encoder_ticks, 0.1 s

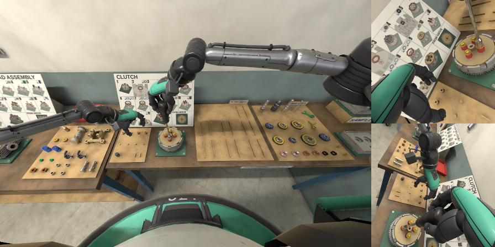R joints 93 33 -92 109 86 -52 10, 403 60 275, 0 -1 -100, 37 93 -1, 24, tips 15 28 124, 22 67 126, 4 68 126, -12 61 122, -28 63 110. L joints 63 70 -86 111 68 -37 10, 446 217 113, -1 0 -100, -80 60 1, 60, tips 15 -9 124, 23 -84 126, 6 -84 125, -10 -41 66, -21 -39 59. Torso joints 412. Base. Head -3 51. Camera 79 -3 596, 62 -3 -78, -5 -100 0
3109,2419,996,3290,3025,1452,2163,24,15,28,124,22,67,126,4,68,126,-12,61,122,-28,63,110,2764,2841,1073,3309,2818,1624,2160,60,15,-9,124,23,-84,126,6,-84,125,-10,-41,66,-21,-39,59,412,0,0,2048,2014,2627

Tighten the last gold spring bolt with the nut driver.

3144,2395,963,3355,2819,1377,2581,10,18,47,118,21,54,122,4,60,123,-12,61,122,-28,63,110,2764,2841,1073,3308,2820,1624,2158,60,15,-9,124,23,-84,126,6,-84,125,-10,-40,66,-21,-39,59,412,0,0,2048,2014,2626
